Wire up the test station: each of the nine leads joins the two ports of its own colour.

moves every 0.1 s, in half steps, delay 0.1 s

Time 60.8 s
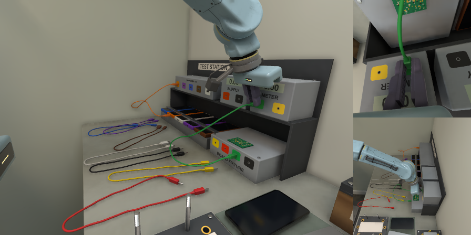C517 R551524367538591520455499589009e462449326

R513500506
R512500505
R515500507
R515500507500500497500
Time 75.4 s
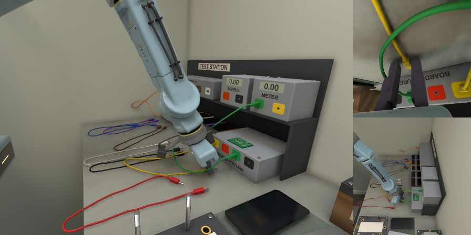C517 R523567359541591511476500597017e460452341

hold
hold
hold
hold
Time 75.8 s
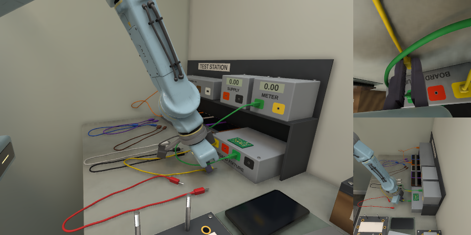C517 R523567359541591511476500597009e460453341

hold
R491484498
R484462497500498500500
R485436493500494500500
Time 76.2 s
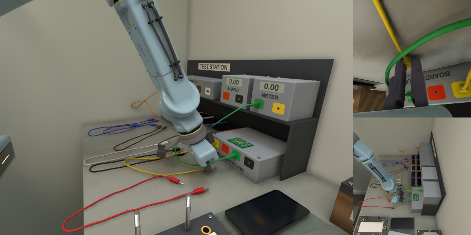C517 R523566358541591511476499597009e460451340

R495418491500492500500
R523414488500490500500
R549418488500488500500e499476426
R567428488500486500500
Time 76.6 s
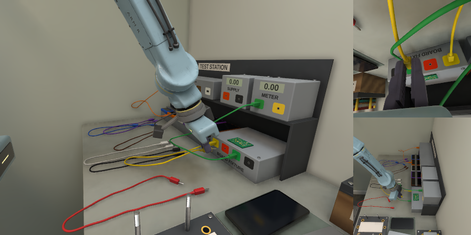C517 R522550357541590513470500596009e454441332

R574430489500486500500
R576430490500486500500
R574434491502488501500
R569442495503490500500
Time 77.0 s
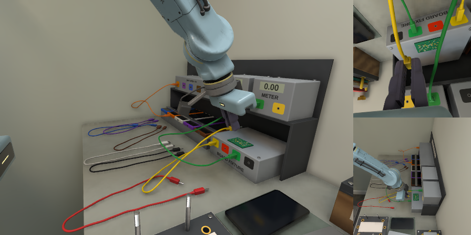C517 R537534354539591516461500592009e457441318

R564458501501492498500
R545478506
R529492509500498500500
R514500509
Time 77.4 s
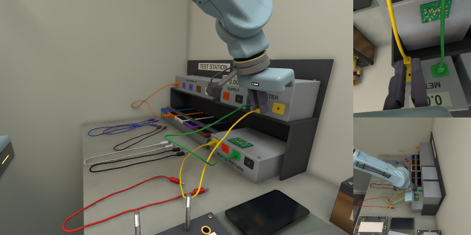C517 R550525354538591519456500590009e462447315

R508502506
hold
R500500500
hold
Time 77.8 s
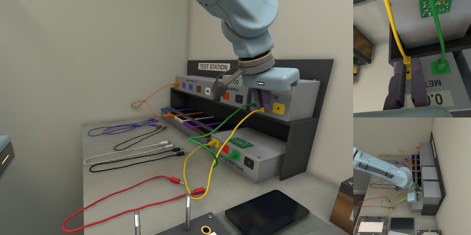C517 R553525355538591519455499589009e463449316

hold
hold
hold
hold
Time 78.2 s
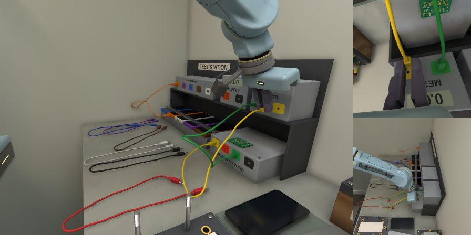C517 R552525355538591519455499589009e463449316

hold
hold
hold
R501500498
R504500495
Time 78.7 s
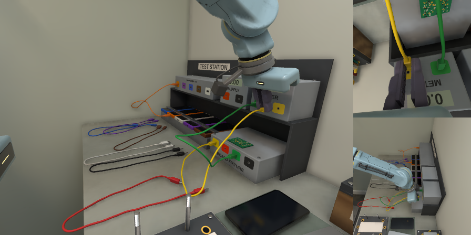C517 R552525355538591519455499589009e463449316

R506500492
R508498494
R508498494
R509498495498500499500
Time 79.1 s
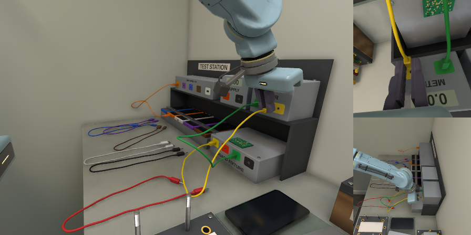C517 R554524354538591519455499589009e464450315

R508500499
R509500505
R509500505
R509500505
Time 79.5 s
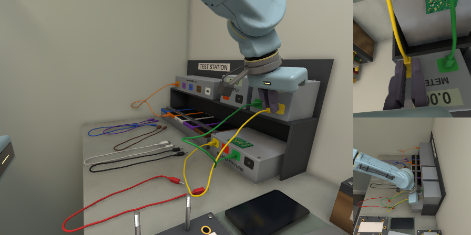C517 R555524353538591519455500589009e465451316

R510502503
R510502503
R510502503
R512502505
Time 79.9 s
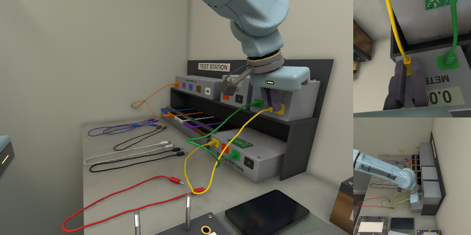C517 R557524354538591519455500589009e466453316

R512502505
R512502505
R513502506
R516502506
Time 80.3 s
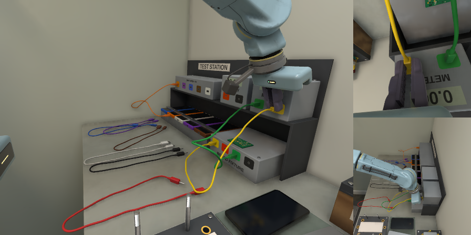C517 R558524355537591519455500590009e467454317

hold
hold
hold
R507504501
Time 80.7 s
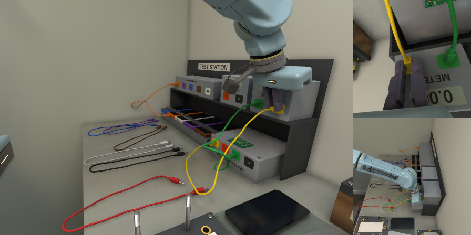C517 R558524355537591518456500590009e467455318

R500504497
R497504497
hold
hold
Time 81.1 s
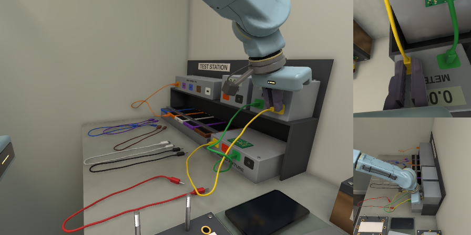C517 R558524355539590519455500589009e466453317

R500500500500500500500
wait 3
R500500500500500500510
R500500500500500500508
hold
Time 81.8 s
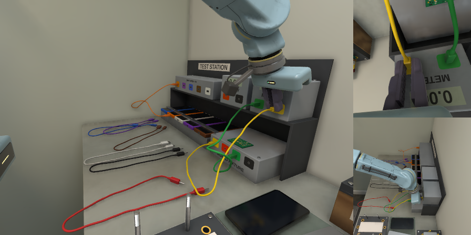C517 R558524355539590519455500589009e466453317

hold
hold
R498500499
R496500502500500503500
R488486498
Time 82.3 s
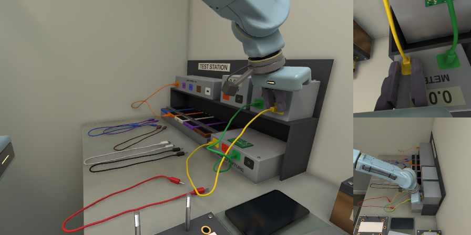C517 R558524355539590519455500589017e466453317

R480470496
R452476505499500502500
R423504522496500505497
R407528535496500507500
